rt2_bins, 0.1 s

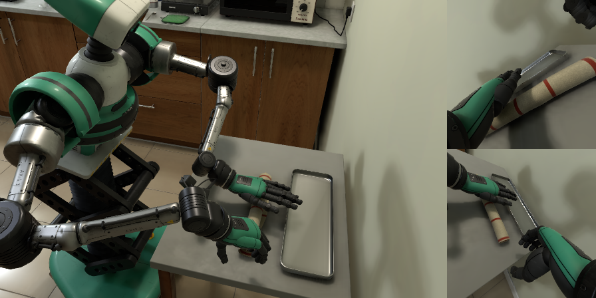R 558 -298 854, 0 2 -100, 79 61 1, 52, tips 15 13 124, 21 80 126, 4 80 125, -13 80 122, -28 83 110. L 585 -93 776, 45 -2 -89, -89 -5 -45, 30, tips 55 -104 74, 27 -143 97, 4 -153 102, -17 -142 101, -40 -123 85. Base. Camera 641 -802 1505, -20 79 -59, 96 27 3

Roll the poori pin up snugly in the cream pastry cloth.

0 128 128 128 128 128 128 117 128 128 128 128 128 128 128 128 128 128 128 128 128 128 128 128 128 123 128 128 128 176 128 128 128 128 128 128 128 128 128 128 128 128 128 128 128 128 128 128
